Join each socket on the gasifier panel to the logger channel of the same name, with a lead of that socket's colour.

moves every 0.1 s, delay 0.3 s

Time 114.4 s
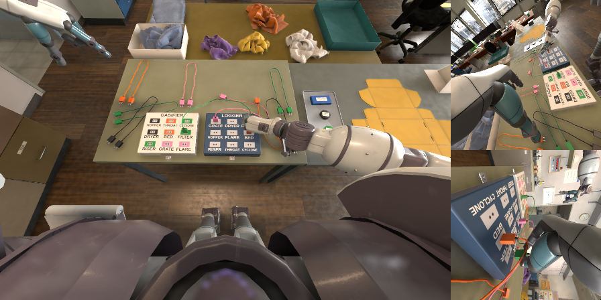C568 R532650353491560579401485500009t521538653i523579655m508556578e660586262 L385587368500600500404500473085t522514652i522371653m508446593e332537257 E500569

R500504501
R500504500
hold
hold
Rt501509498i501491498
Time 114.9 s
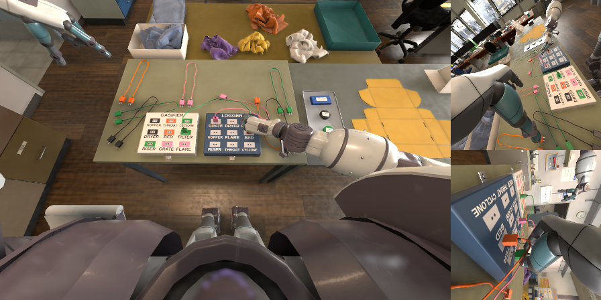C568 R531652353490560579402481501009t521539653i523579655m508556578e659590260 L385587368500600500404500473085t522514652i522371653m508446593e332537257 E500569

Rt501508498
hold
hold
R500501500500500501500
R500502500
R500502501t501509498
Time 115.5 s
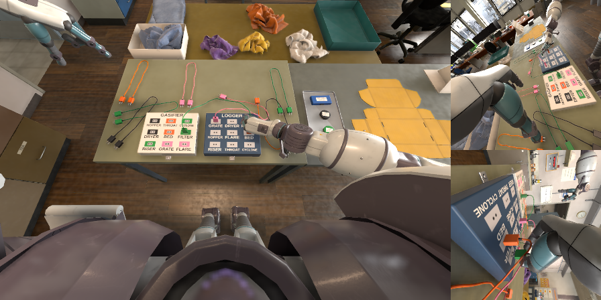C568 R531653353490560579402482501009t521539653i523579655m508556578e658590259 L385587368500600500404500473085t522514652i522371653m508446593e332537257 E500569

R500502501500501501500t502511498i502489497
R500504501t502513497i502487496
R500506501500501501500t502514496i503485495
R501507501500501502500t502516495i502483495
R501507501500501502500t503518495i503482495
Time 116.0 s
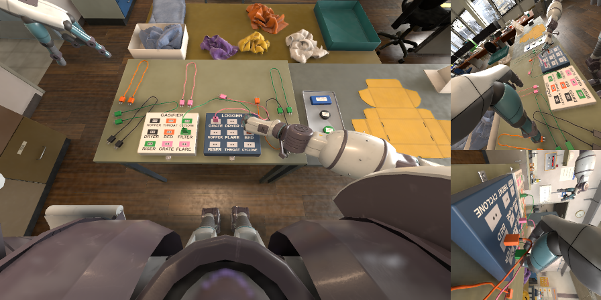C568 R531653353490560579402480502008t521539653i523579655m508556578e658591258 L385587368500600500404500473085t522514652i522371653m508446593e332537257 E500569

R501507502500501502500
R500507502
R500507502
R500505503
hold
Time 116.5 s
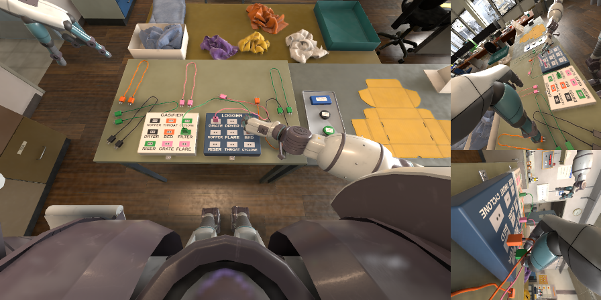C568 R532655354489559580403477504007t519540653i523580655m508556578e657594255 L385587368500600500404500473085t522514652i522371653m508446593e332537257 E500569

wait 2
R500504502t505515496m500500501
R500502502500500500500t504508498i501488497m500499504
R500501501t504498500i500498499m500498509
R499499501t503493501i499503500m500499511
R499495503500499496500t503493501m500500508
R498490504499498491500t503494501i499503500m500501506
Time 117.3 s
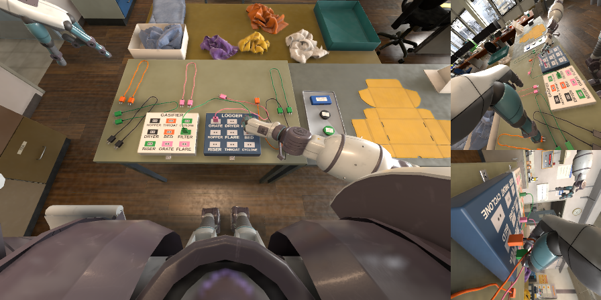C568 R532655353489559580403477504007t518540652i523580655m508555581e657595254 L385587368500600500404500473085t522514652i522371653m508446593e332537257 E500569

R499488503497498489500
R498489502496498488500t500499500m500500502
R499490502496498487500t499501500
R499493501498498491500
Ri500499500
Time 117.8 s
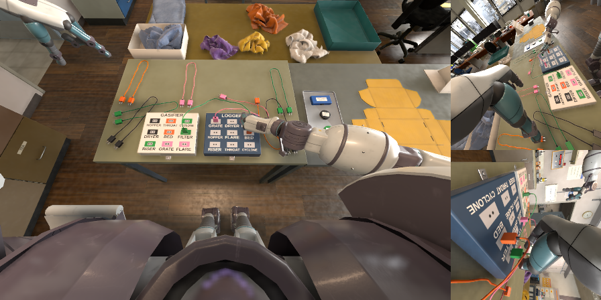C568 R531651354495562579401489502017t522532654i523584655m509555593e658588264 L385587368500600500404500473085t522514652i522371653m508446593e332537257 E500569

hold
hold
Rt500502500i500499500
R500500500499500500500t500505500i501496500
R500500499498500500500t500506500i501494500
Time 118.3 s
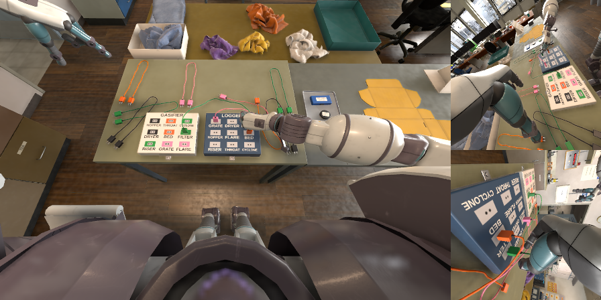C568 R531649355500563577400500500016t521533654i523583655m509554593e658582273 L385587368500600500404500473085t522514652i522371653m508446593e332537257 E500569

Rt500506500i501494500
R500500500t500506500i500494500
Rt500506500i500495500
Rt500506500i501494500
R500501500t500506500i501494500
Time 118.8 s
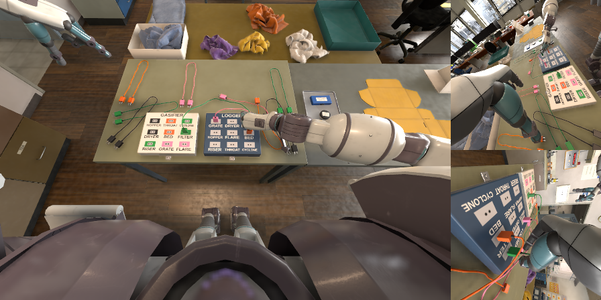C568 R531649354500565576400500500006t522539654i524577655m509554593e658581273 L385587368500600500404500473085t522514652i522371653m508446593e332537257 E500569

R500502500t500506500i501494500
R500504500t500506500i501494500
R501506501t500506499i501494499
R502509501t501505499i501496499
R503511501t502508497i501492497m500500498
